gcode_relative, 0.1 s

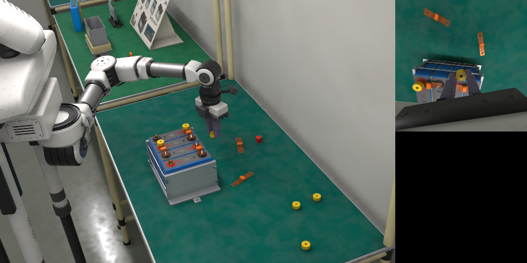R 669 222 173, 0 0 -100, 62 -78 0, 23. Base. Camera 643 -1204 1160, -2 82 -57, 100 -4 -8

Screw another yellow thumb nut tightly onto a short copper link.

G91 G1 X-11.0 Y5.5 Z3.8 A0.0 B-0.1 C3.9 S0.0
